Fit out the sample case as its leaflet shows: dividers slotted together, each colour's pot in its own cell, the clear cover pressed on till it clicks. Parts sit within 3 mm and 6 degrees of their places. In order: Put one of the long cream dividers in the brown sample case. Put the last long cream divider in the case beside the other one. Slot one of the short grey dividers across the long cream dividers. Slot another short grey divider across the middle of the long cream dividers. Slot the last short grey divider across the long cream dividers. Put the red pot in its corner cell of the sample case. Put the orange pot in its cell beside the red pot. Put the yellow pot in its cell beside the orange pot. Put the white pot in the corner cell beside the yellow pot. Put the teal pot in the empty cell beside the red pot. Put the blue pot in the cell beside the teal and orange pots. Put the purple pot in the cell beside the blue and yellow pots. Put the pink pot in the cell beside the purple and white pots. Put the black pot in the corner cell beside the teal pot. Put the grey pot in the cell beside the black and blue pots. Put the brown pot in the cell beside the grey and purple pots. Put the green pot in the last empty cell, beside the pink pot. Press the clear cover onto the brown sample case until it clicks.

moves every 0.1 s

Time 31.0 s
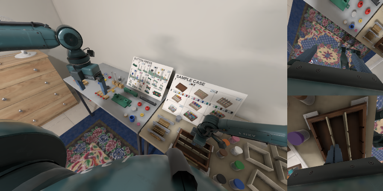C543 R575650307500600500442500419002e619553263 L442573334500600500596500473110e385510286 E516543

R500502500
R500501500
hold
hold
R500500500
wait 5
R500500500500500500520
hold
hold
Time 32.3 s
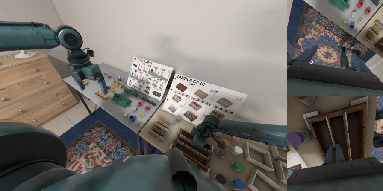C543 R575650307500600500442500419013e619553263 L442573334500600500596500473110e385510286 E516543

hold
hold
hold
R500495500
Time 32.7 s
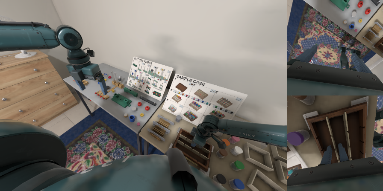C543 R575649307500600500442500419022e619553263 L442573334500600500596500473110e385510286 E516543

R500485500
R496479501
R488478503
R475482506
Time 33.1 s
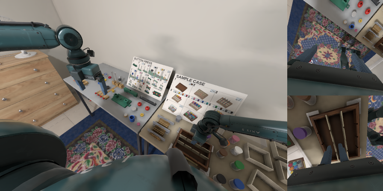C543 R573642308500600500442500419022e620550263 L442573334500600500596500473110e385510287 E516543

R459488511
R448494513
R443498514e464504536
R442499514
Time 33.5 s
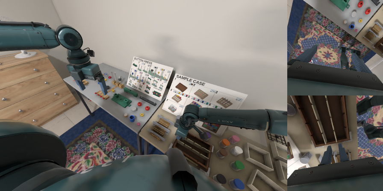C543 R549638314500600500442500419022e608551275 L442573334500600500596500473110e385510286 E516543

R442499515
R443501514
R446504513
R457507510
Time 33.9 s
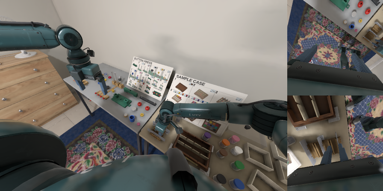C543 R528639319500600500442500419022e589555287 L442573334500600500596500473110e385510286 E516543

R475509507
R489510503
R497508501
R500505500
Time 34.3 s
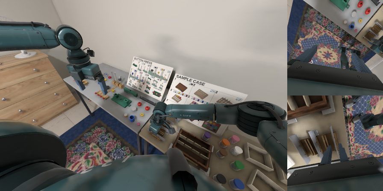C543 R520643321500600500442500419022e581558289 L442573334500600500596500473110e385510286 E516543

hold
R500501500
hold
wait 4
R500506501
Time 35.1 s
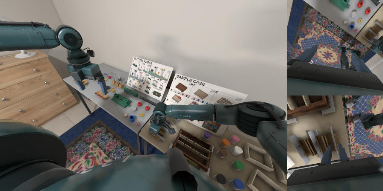C543 R520644320500600500442500419022e582559289 L442573334500600500596500473110e385510286 E516543

R500513501
R499516500
R500515499
R500508499
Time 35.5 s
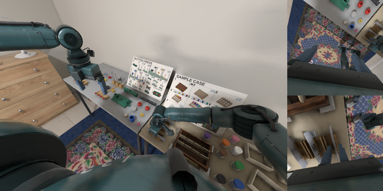C543 R520649321500600500442500419022e580562289 L442573334500600500596500473110e385510286 E516543

R500503500
hold
hold
R500500500500500500478
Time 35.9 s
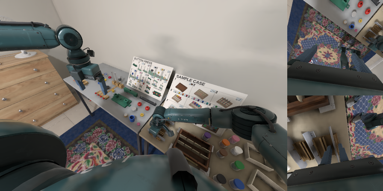C543 R520650321500600500442500419022e580563289 L442573334500600500596500473110e385510286 E516543

hold
hold
hold
hold
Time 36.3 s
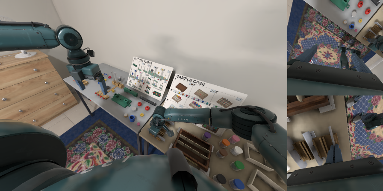C543 R520650321500600500442500419002e580563289 L442573334500600500596500473110e385510286 E516543

hold
R500498500
R500490500
R501481499
R507475497500499500500
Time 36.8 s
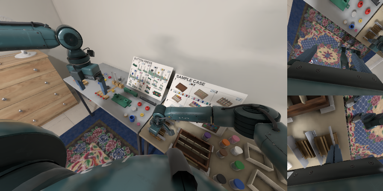C543 R520646320500600500442500419002e581560289 L442573334500600500596500473110e385510286 E516543

R515474495500497500500
R525480491499488500500
R533488487499479500500
R537494485500474500500e532485486
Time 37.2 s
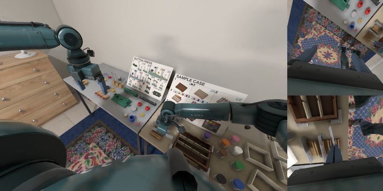C543 R530637317500600500456500410002e592554286 L442573334500600500596500473110e385510286 E516543

R537498485500471500500
R536500485499470500500
R537500485499470500500
R537500486500471500500
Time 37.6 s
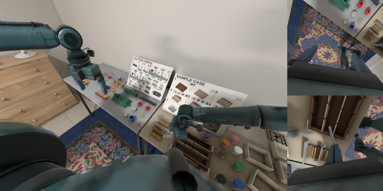C543 R546637310500600500499500400002e605549278 L442573334500600500596500473110e385510286 E516543

R537501486500471500500
R537501485500470500500
R537500485500470500500
R537500485500470500500e521489475
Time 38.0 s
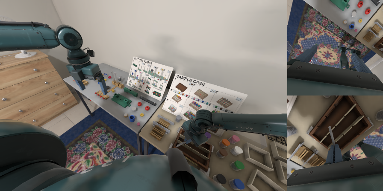C543 R560637305500600501537501407002e617545267 L442573334500600500596500473110e385510286 E516543

R537501485500471500500e519488475
R535503487500473500500e517493475
R530504488499476500500e515502475
R521506491499482499500e510506482
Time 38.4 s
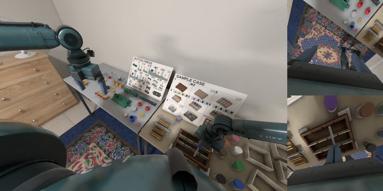C543 R577638298499600500574501433002e624542256 L442573334500600500596500473110e385510286 E516543

R513508495500488499500e506508488
R506507499e502504496
R502506499e500502500
Re500502500
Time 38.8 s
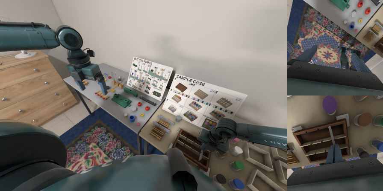C543 R581641297500600500581500441002e626545254 L442573334500600500596500473110e385510286 E516543

R499501500
hold
hold
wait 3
R500501500
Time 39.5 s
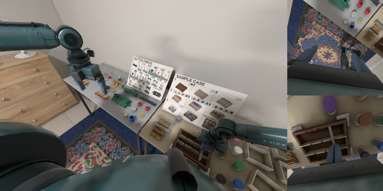C543 R581641297500600500581500441002e626545254 L442573334500600500596500473110e385510286 E516543

R500502500
R500504500
R500505499
R500506499
